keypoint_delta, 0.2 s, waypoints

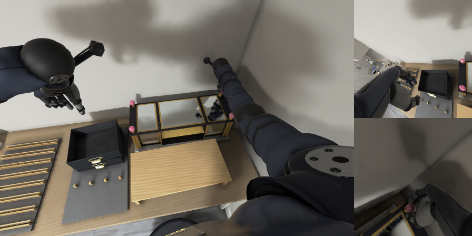R 251 621 680, -9 99 -6, 79 10 60, 20, tips 14 29 124, 24 64 125, 5 64 125, -10 41 57, -22 41 51. L -297 352 316, 0 100 -1, 82 0 -57, 29, tips 15 -25 124, 24 -68 125, 7 -69 125, -10 -40 66, -21 -39 60. Base. Head -25 52. Camera 826, 0 79 62, 100 0 0

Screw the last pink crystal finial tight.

R499499501499500493502501504t500499500i500502500m500502500r500500499l500500500 L499500499504501499497501504t500500500i500500500m500500500r500501499l500500500 B500500501
